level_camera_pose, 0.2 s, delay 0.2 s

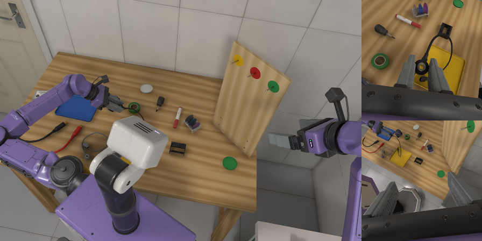R 310 560 399, -35 73 59, 88 4 47, 94. L -199 961 782, 75 66 6, 8 0 -100, 27. Base. Camera 1157, 6 80 60, 100 -7 0
R578640350465573559588504547094 L450740446575566506508500400027 B500500500

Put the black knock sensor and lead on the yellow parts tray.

L451762440572568514518500402000
